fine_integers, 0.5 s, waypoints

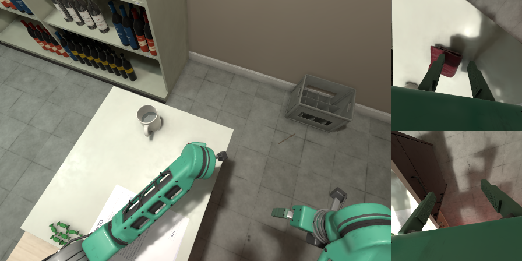R 316 -253 968, 0 0 -100, 0 -100 0, 104. L 403 74 842, 24 7 -97, -93 -28 -25, 50. Base. Head 22 69. Camera 252 21 1551, 34 14 -93, 38 -93 0
31615,-25292,96756,31414,-1,10,10400,40306,7371,84179,-23489,17532,-2206,5043,0,0,0,3846,12000

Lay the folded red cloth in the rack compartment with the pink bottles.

31607,-25282,96745,31419,-2,4,10400,40421,7304,82961,-23483,17530,-2257,4528,0,21,0,3846,12000
